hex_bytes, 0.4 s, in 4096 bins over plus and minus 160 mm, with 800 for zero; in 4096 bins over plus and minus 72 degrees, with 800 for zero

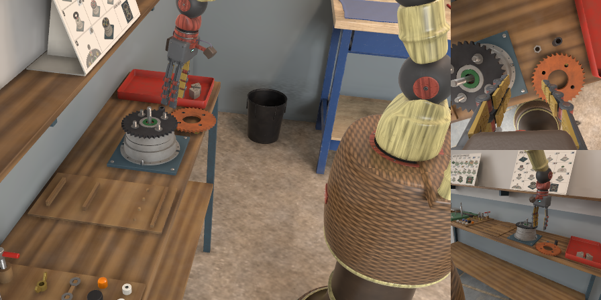R -105 666 1312, -15 99 2, 40 4 92, 59. Base. Camera 800, 3 54 84, 100 -6 0

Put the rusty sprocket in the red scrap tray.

68BA1C8DF81479E3018DC800800800
